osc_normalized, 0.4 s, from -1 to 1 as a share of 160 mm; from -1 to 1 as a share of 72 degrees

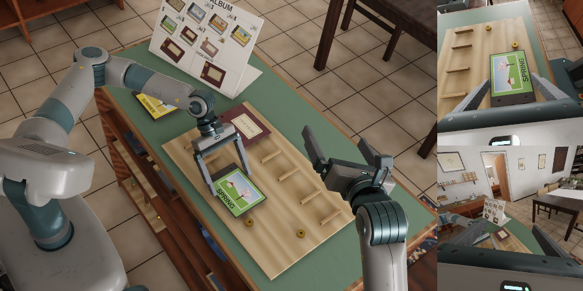R 643 -139 408, 52 80 -29, 76 -59 -28, 128. L 559 95 36, -2 -61 -79, -100 4 0, 119. Camera 43 -453 1159, 40 47 -78, 79 -62 3

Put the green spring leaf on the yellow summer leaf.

[0.000, 0.000, 0.000, 0.000, 0.000, 0.000, -1.00, 0.005, 0.059, 0.171, 0.000, 0.000, 0.000, -0.70]
